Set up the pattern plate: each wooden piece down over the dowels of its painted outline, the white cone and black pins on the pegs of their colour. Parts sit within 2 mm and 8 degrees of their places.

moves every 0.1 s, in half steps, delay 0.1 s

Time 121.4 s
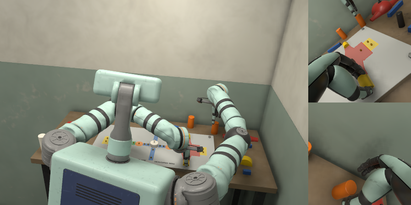C527 R580671546500600499546501589060t513503605i518576605m503576605e576638452 L539683479518598498486501401026t513481604i518443606m504443606e466634497

R499534496i500496500m500495500 L498496497t500501500i500499500m500499500
R498536494t500504500i500495500m500495500 Lt500502500i500498500m500498500
R499530496500502500500t500504500m500495500 L499494498t500502500i500498500m500498500
R498522497t500504500i500495500m500495500 L499490498t500503500i500498500m500497500
R496516495t500504500i500495500m500495500 L496482498t500508500i500491500m500491500
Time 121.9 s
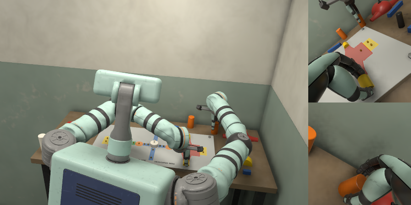C527 R580681546500600500546500589046t513510605i518569605m503567605e578643450 L540682479518598498486501401031t513484604i518440606m503440606e467633497

R498508497t500504500i500495500m500495500 L496472498t500506500
R498502497t500504500i500495500m500495500 L499468498m500494499
Rt500504500i500495500m500496500 L499472498
Rt500504500i500494500m500496500 L497482500
Rt500504500i500494500m500496500 L497490500
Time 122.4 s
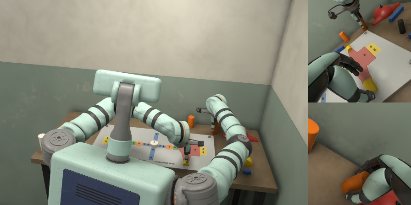C527 R580683546500600500546500589033t513515605i518561606m503560605e578644450 L539676479518598498486501401045t513490604i518432606m503432605e466628497

Rt500504500i500494500m500496500
Rt500505500i500494500m500496500
Rt499500500i500499500m500495500
Rt500505499i500496499m500499500
Rt501511498i499493498m500499499
Rt501517496i499491497m500498498
Rm500497498
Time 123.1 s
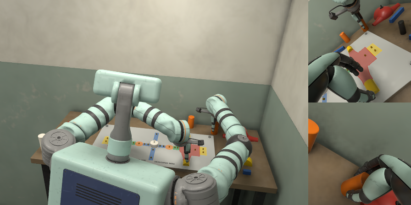C527 R580683546500600500546500589026t513517605i518556606m503557605e578644450 L539676479518598498486501401046t513490604i518432606m503431605e466628497

R498492497i500490497m500495499 L491494502
R498484497i500489497 L478486507500502503500
R494474495 L462476513500506503500
R484464489 L447468520501510504500e448496527
R467462477 L432460526502512506500e430492530
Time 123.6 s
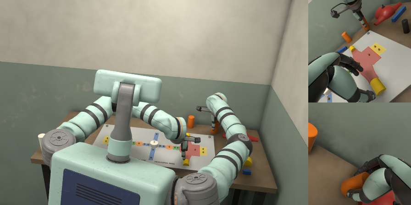C527 R580679545500600500546500589025t512519604i518556605m503557605e579642450 L534672481516599498482500402046t513490604i518432606m503431605e458626501

R445468464 L419452532500512507500e415488530
R427474450e521484481 L413446534502514509500e404486525
R412484441500500500500 L411446535502514509500e402490519
R407486437 L411446538502514509500e401496512
R407488437499498498500 L412448536503514510500e398496507
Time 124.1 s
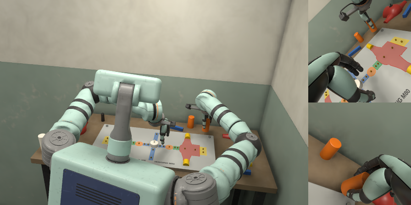C527 R562673533501600502546498589025t512518604i518556605m503557605e585638445 L511659491510599497470500405046t513490604i518432606m503431605e432621506

R408488439 L411448535503514510500e402500499
R408488439 L412446536502514509500
R407486437498500501500 L420452533503512508500
R406488436 L432460526503510508500
R415490441 L450468517502508506500
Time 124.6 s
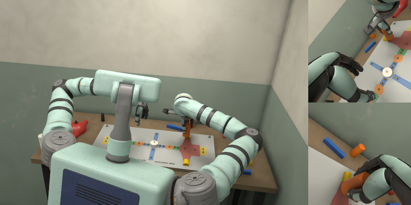C527 R537670516502600503546497589025t512518604i518556605m503557605e582631447 L488646501503600499458501409046t513490604i518432606m503431605e406621503

R431494452499500498500 L468478511501506504500
R452500466t502515497m501495498 L482486506
R473510481
R489510488t502513497i499491497
R498504494i499491498
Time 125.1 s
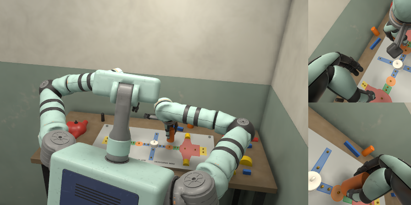C527 R523671507503600502546497589025t513518605i518556605m504557605e577627450 L481643503500600500454500411046t513490604i518432606m503431605e401620501

hold
hold
hold
hold
hold
R503496498t502514497i499490497 L503498498
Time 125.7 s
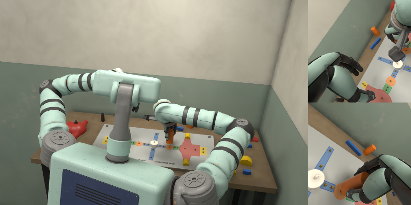C527 R522672507502600502546497589026t513518605i518556606m504557605e577627450 L481643503500600500454500411046t513490604i518432606m503431605e401620501

Rt502515497
L502496496
R500498497
hold
R500498497
R500508497
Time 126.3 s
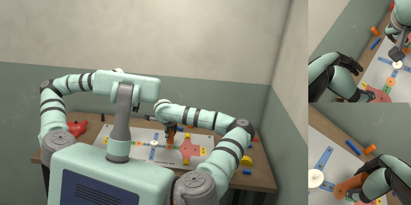C527 R523672507502600502546497589025t514518605i518556606m504556605e578628450 L481643503500600500454500411046t513490604i518432606m503431605e401620502

R499518496
R498520497
R500516497
R500512497
R500508497
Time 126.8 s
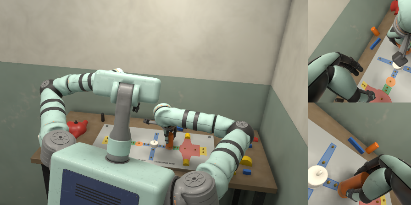C527 R523677507502600502546497589025t514518605i518556606m504556605e578631450 L481643503500600500454500411046t513490604i518432606m503431605e401620502

R500506497t500515496
R500506497
hold
hold
Rt500511498i500492498m500496499 Lt500498500i500502500m500502500
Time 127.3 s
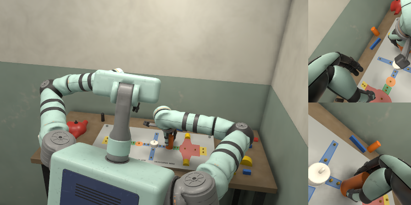C527 R523679507502600502546497589026t513518604i518556606m504557605e578632450 L481643503500600500454500411045t513490604i518432606m503432605e401620502

Rt500504500i500497500m500499500 Lt500495500m500501500
Rt500499500i500501500m500501500 Lt500498500m500502500
Rt500499500i500501500m500501500 Lt500496500i500503500
Rt500498500i500502500m500502500 Lt500501500i499500500
Rt500498500i500502500m500503500
Rt500495500i500507500m500506500 Li500499500
Rt500492500i500512500m500510500
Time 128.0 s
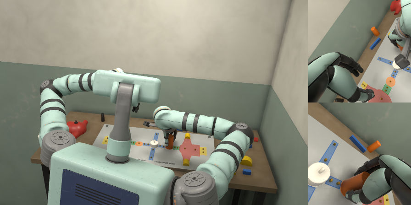C527 R523679507502600502546497589034t513514605i518560606m504561605e578632450 L481643503500600500454500411041t513487604i517434606m503434605e402620502

Rt500494500i500510499
Rt500497500i500505499
Rm500502500
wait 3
R499494498
R499490498
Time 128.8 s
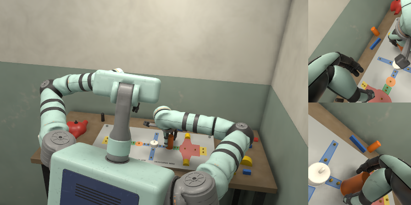C527 R523679507502600502546497589048t513509605i518569605m504569605e578632450 L481643503500600500454500411042t513488605i518434606m503434605e401620502

R500484497
R500472497
R501460494 L502498499
R507454480 L509504506
R515452464498500501500 L522512516
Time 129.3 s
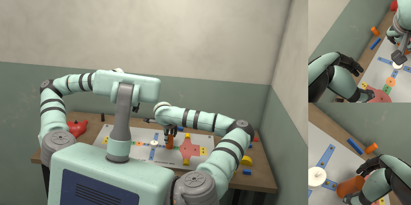C527 R523672506502600502546497589048t513509605i518569605m504569605e579626449 L482643504500600500454500411042t513488605i518434606m503434605e402621502

R523460445 L535520526e534534519
R530472427497500502500e541480459 L545526539501498502500e547544522
R530486430 L556534548
R523500445497500502500 L564542554502498499500
R513508465 L565544559502496499500
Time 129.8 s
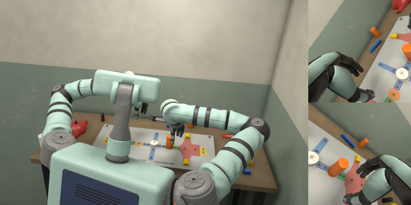C527 R530665490500600501545499589048t513509605i518569605m504569605e588620438 L494651515499600499455499411042t513488604i518434606m503434605e415631507

R505514484 L563544560
R500510493 L565544559503498498500
L565546559503498498500
R500496497 L565544559
R500496497 L565542559503498500500
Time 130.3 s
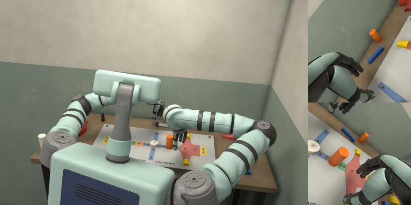C527 R531668487500600500545500589048t513509605i518569605m504569605e589621437 L512664532499600499457499410042t513488604i518434606m503434605e433643509

L565542559504496499500
L563542557
L555536549503498498500
L542526539
L529516525
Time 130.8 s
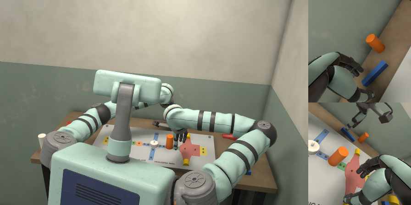C527 R531668487500600500545500589048t513509605i518569605m504569605e589621437 L529676548499600499460498409042t513488604i518434606m503434605e451648505

L516510515
L506504505
L500498500
hold
hold
